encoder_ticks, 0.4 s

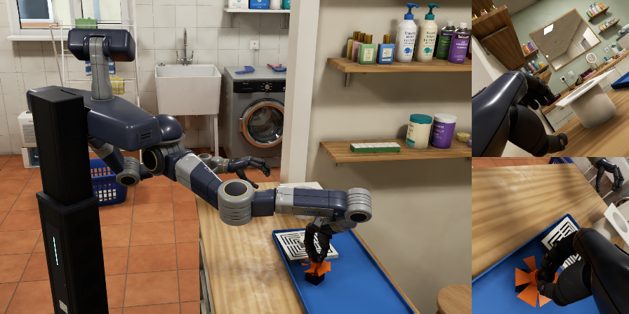R joints 90 83 -78 34 107 -113 -122, 264 -636 89, 0 1 -100, 32 95 1, 17, tips 15 28 125, 24 59 125, 6 61 126, -10 43 56, -22 41 51. L joints -1 40 -49 64 -62 22 92, 557 -211 94, 34 -74 -58, -24 52 -82, 54, tips 15 -13 124, 21 -81 125, 4 -81 125, -12 -82 122, -27 -84 109. Torso joints 548. Base. Camera -729 -1178 815, 71 60 -37, 65 -76 2
3074,2991,1165,2434,3267,764,665,17,15,28,125,24,59,125,6,61,126,-10,43,56,-22,41,51,2042,2502,1489,2780,1340,2298,3097,54,15,-13,124,21,-81,125,4,-81,125,-12,-82,122,-27,-84,109,548,0,0,2048

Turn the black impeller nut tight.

3153,2965,1194,2538,3282,857,857,2,16,45,120,23,53,123,5,52,122,-10,43,56,-21,41,51,2042,2503,1487,2781,1339,2296,3098,54,15,-12,124,21,-81,125,4,-82,125,-12,-82,122,-27,-85,109,548,0,0,2048
